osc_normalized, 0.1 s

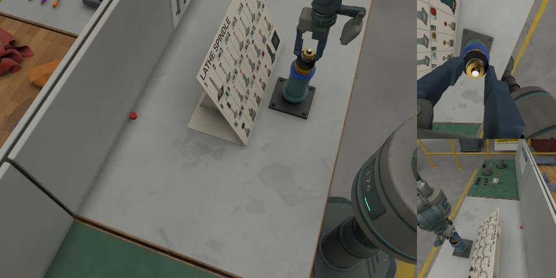R 281 -402 251, -12 5 -99, -93 33 13, 44. Base. Camera 591 341 1116, 0 -46 -89, -100 -2 1

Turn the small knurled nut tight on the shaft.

[0.003, -0.017, -0.002, 0.002, -0.002, 0.193, 0.01, 0.000, 0.000, 0.000]
